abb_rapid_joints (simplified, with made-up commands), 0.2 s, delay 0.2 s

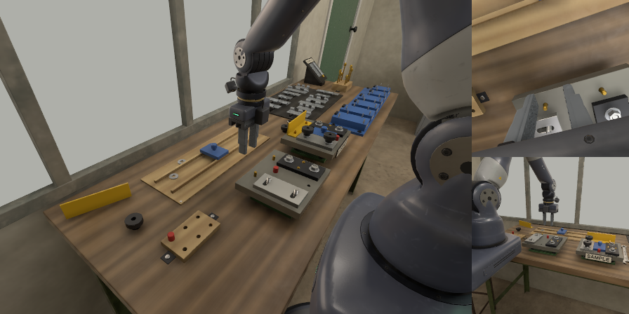R joints 18 38 100 1 42 -16, 446 -122 117, 0 1 -100, -3 -100 -1, 35. Torso joints 535. Base. Camera 157 352 438, 48 -69 -54, -81 -58 2
MoveAbsJ [17.8,38.1,99.6,0.5,42.4,-16.4], v10, fine, tool0;
g_MoveTo 35.1;
Set_torso [535.1];
Set_base [0.0,0.0,0.0];

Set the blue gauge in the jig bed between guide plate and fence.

MoveAbsJ [17.6,49.7,77.9,0.1,52.5,-15.1], v500, fine, tool0;
g_MoveTo 34.7;
